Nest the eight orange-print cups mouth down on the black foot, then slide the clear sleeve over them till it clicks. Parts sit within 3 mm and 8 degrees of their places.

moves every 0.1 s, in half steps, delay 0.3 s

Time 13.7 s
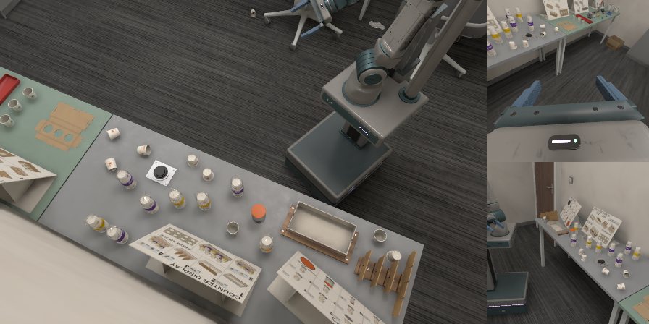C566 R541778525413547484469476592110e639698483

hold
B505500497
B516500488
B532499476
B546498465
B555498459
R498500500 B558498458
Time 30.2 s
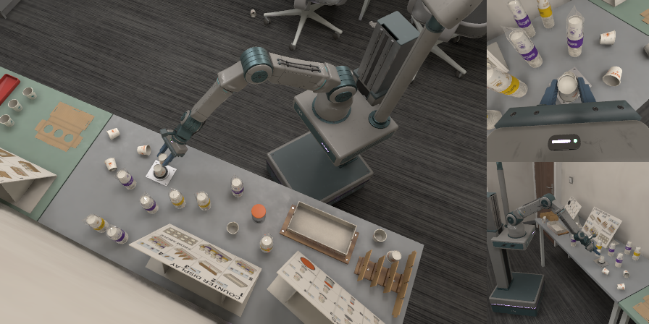C566 R396836399436565458446500584039e498741441

R493534495
R498538500e484530516
R500540502e484530516
R500538500e489526505
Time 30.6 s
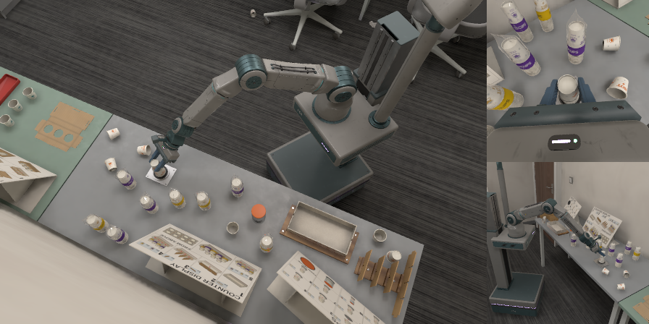C566 R389839395436565459446500584039e494749441

R500532500
R500524500500500500528
R500514500
hold
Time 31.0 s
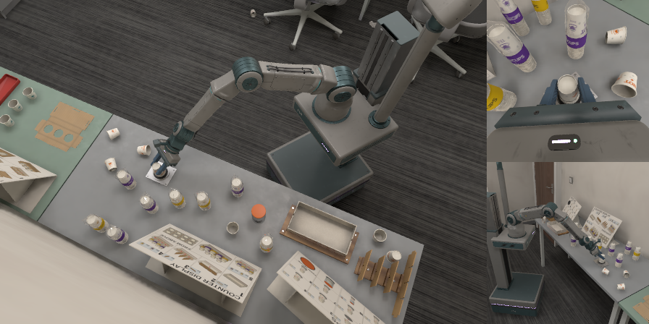C566 R389848395436565459446500584039e491755443

R500500498
hold
hold
hold
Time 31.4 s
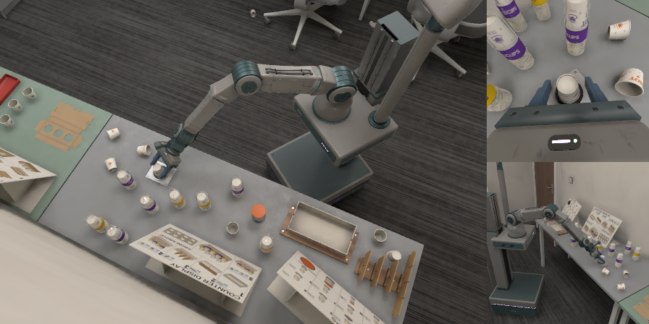C566 R389851395436565459446500584067e490757442

hold
R500498502
R501496504
R511484509
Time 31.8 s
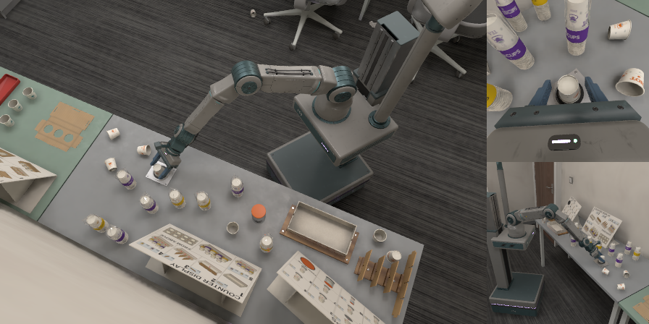C566 R389851394436565459446500584067e490757442

R522468515
R540450519500498500500
R556440519500496500500
R578442506502488498500
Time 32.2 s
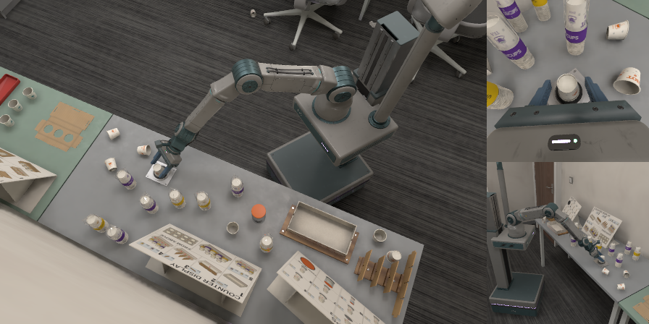C566 R391848396436565459446500584067e492753442

R596448490502480496500
R612452478500476496500
R620452473500472498500
R625452469500470500500
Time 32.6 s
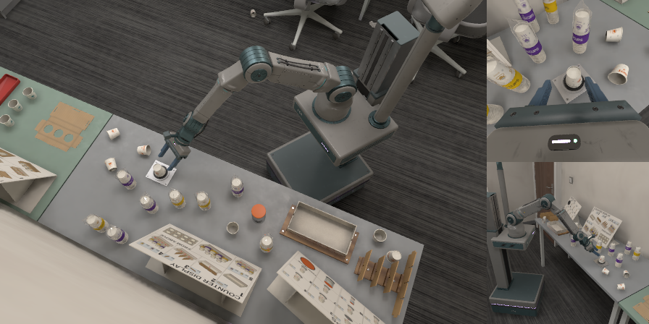C566 R403837398439565456441500581067e499740442

R623452471500470500500
R623452471498470500500
R625450471496470500500
R625450471496470500500
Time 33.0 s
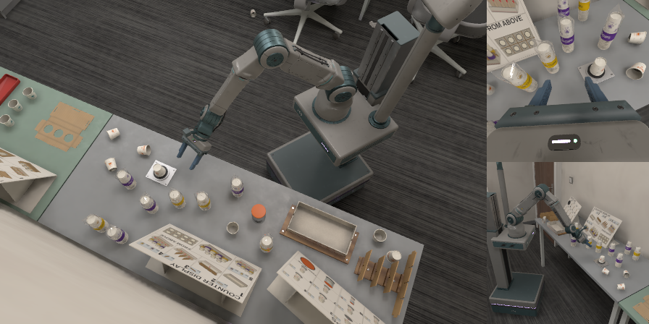C566 R428827393448566445427500568067e511724444

R623450471496472501500
R623452469496472503500
R625456467496470503500
R626460461496470501500
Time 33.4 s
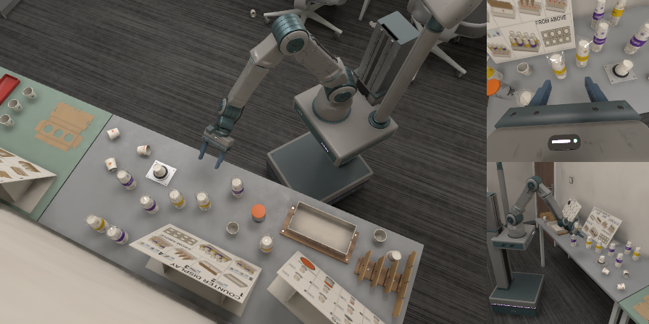C566 R453816387460564434415501552067e525712447

R624468455498470502500
R625476449500470502500
R624484445502470500500
R620492440502470498500
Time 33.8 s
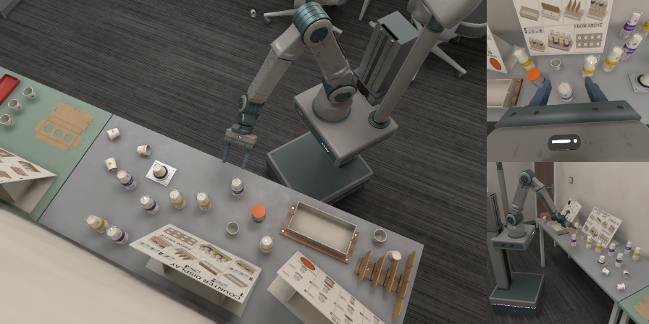C566 R482807379474561425405499532067e544701448

R619498436502470498500
R617500434502470498500
R617500434504472499500
R617500436502472498500
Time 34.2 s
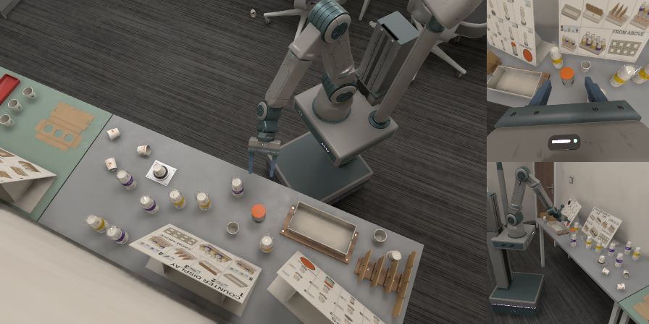C566 R504805368488562422401499514067e552699446

R617498436500470498500
R615500436498470498500
R615502436496472498500
R616510440498472498500
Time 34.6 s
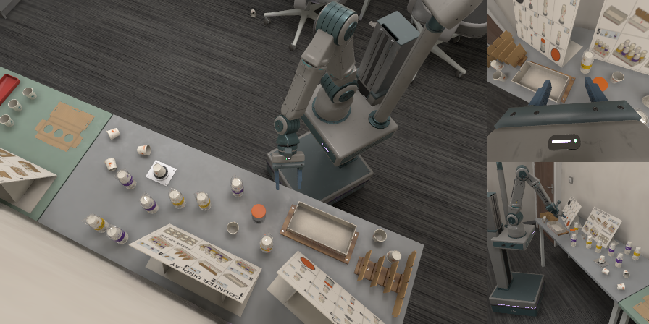C566 R528805354505563423400500494067e557698443

R618518446500472500500
R617532454500470502500
R617544464502470502500
R612558474504472502500
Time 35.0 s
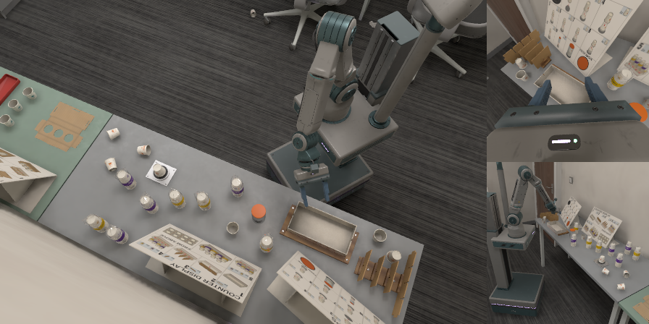C566 R556807339523563426404500471067e556700434

R609568481505472505500
R606576487507472505500
R604578491507472505500
R598574492506474503500
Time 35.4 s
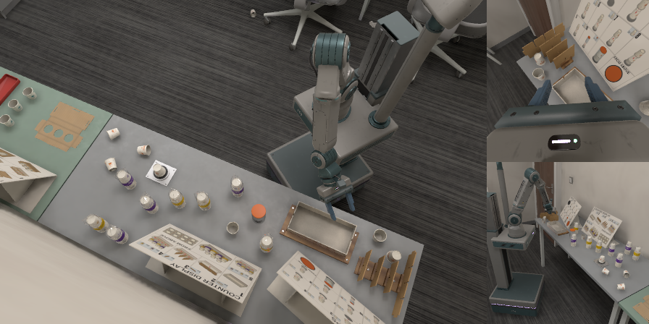C566 R577816333535565432411499454067e552704423

R590568493506476503500e512552421
R573556493504480500500
R557544495502484500500
R541530497502488500500
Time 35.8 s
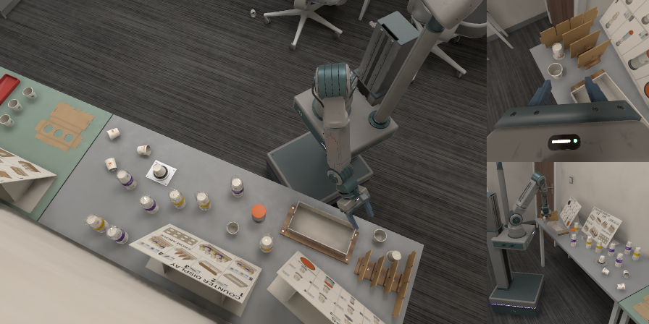C566 R598833330545569443422499437067e554714404

R526520499502492500500
R512510499
R504502500
hold
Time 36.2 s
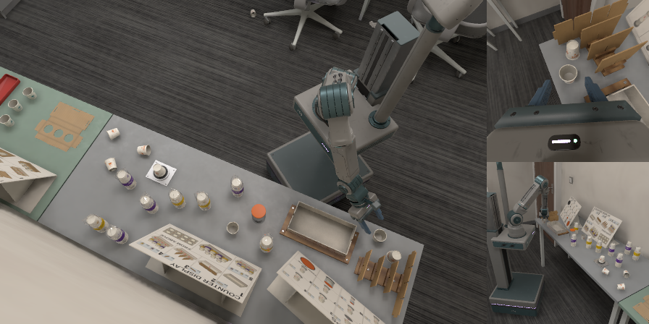C566 R610841329551570450430500429067e556722393

hold
hold
hold
R505510489
R513520477
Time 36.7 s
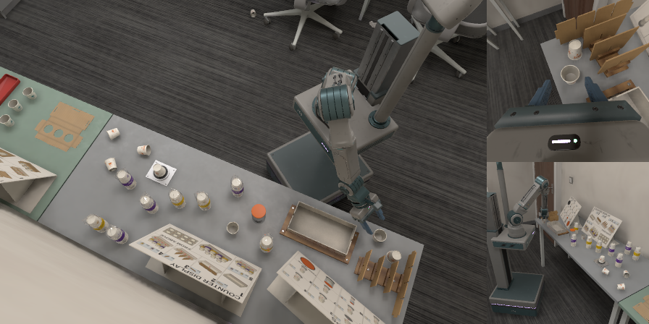C566 R611842329551570451430501428067e556723392

R518528472
R521530474
R521532478
R523532481500500500497
R518526484
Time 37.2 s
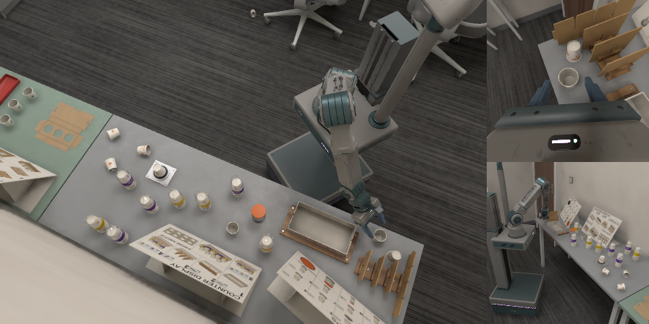C566 R613846325551570451430501428067e559728386

R512518487498500502481
R505508495
R498504502
R498504502502500500490
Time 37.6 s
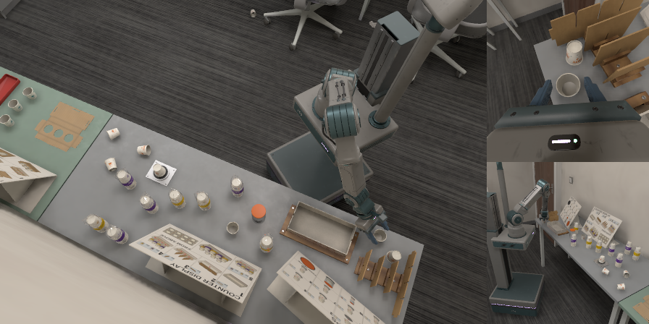C566 R617852320551570451430501428050e563733381

R500502502
R500502502502500500504
hold
hold
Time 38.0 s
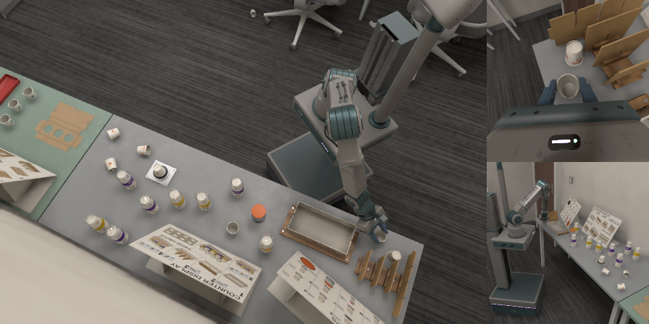C566 R617853320551570450430500428041e563733381

hold
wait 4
R498500502
hold
R500500502
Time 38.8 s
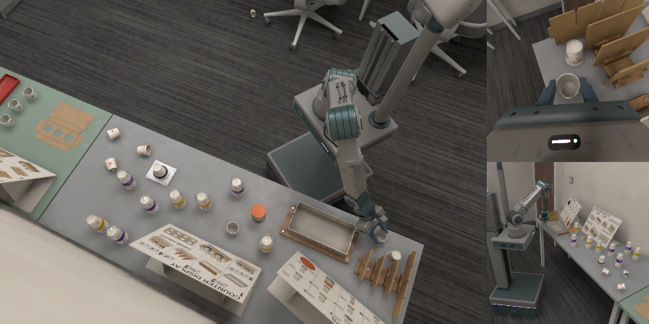C566 R617853320551571451430500428047e563734381

hold
hold
R500480500
R496458501498500500500
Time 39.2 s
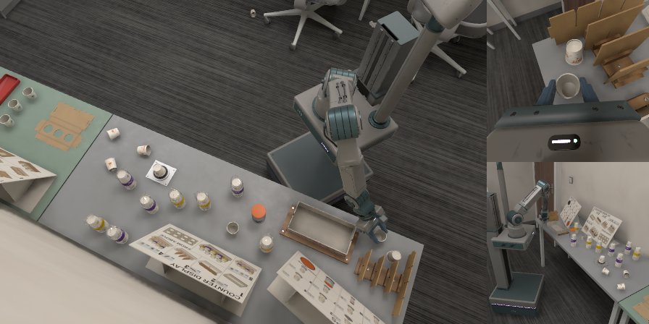C566 R617853321551571451430500428047e563734381

R485438504494496503500
R469432508491492507500e466454550
R442430515484486512500e452450563
R419430522478480515497
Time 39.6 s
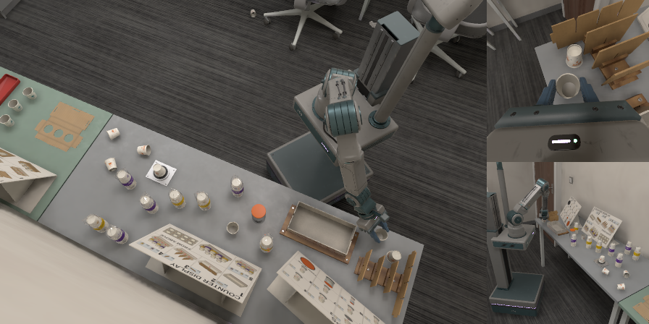C566 R617848321551570450431499428047e562731383

R406428527473476519508
R402426528471476521500
R400426528471476521500
R402426528473476523500
